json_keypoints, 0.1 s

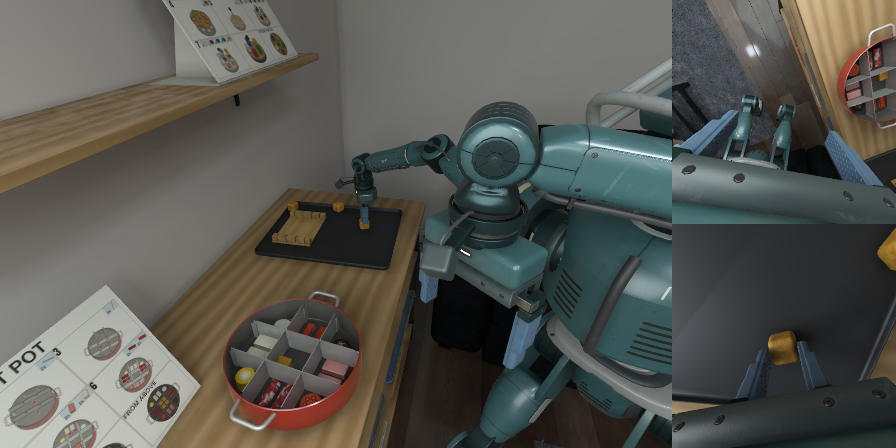R 12 -802 45, 0 0 -100, -47 -88 0, 34. L 413 -52 402, 0 0 -100, 0 -100 0, 110. Base. Camera 690 134 725, -44 -73 -52, -84 54 -6
{"right": {"points": [11.8, -801.5, 165.4, 24.8, -778.0, 45.3, -0.7, -825.6, 45.4]}, "left": {"points": [413.3, -51.7, 521.9, 413.4, -116.7, 401.9, 413.4, 13.3, 401.9]}, "base": [0.0, 0.0, 0.000]}

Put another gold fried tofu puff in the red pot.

{"right": {"points": [11.9, -801.5, 167.3, 24.3, -778.9, 47.3, -0.2, -824.6, 47.4]}}
